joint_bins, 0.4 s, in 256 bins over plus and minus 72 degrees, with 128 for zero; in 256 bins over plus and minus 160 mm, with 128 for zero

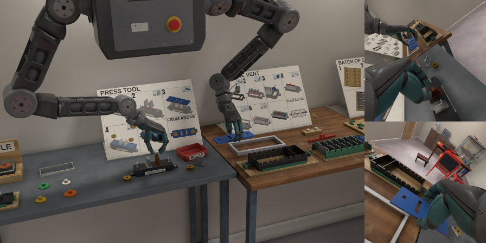R joints 41 74 -110 121 69 -65 -128, 84 -343 93, 1 -2 -100, -100 0 -1, 47, tips 15 16 124, 24 77 125, 6 78 125, -10 43 56. L joints 0 38 -80 118 13 -44 -12, 87 -21 85, 0 0 -100, -1 100 0, 18, tips 15 -30 124, 23 -63 125, 6 -63 126, -10 -40 67. Torso joints 567. Base. Camera -1248 274 737, 89 -27 -37, -30 -95 -4

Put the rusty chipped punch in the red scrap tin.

128 128 128 128 128 128 128 84 128 128 128 128 128 128 128 128 128 128 128 128 128 127 128 123 128 132 127 46 128 128 128 128 128 128 128 128 128 128 128 128 128 128 128 128
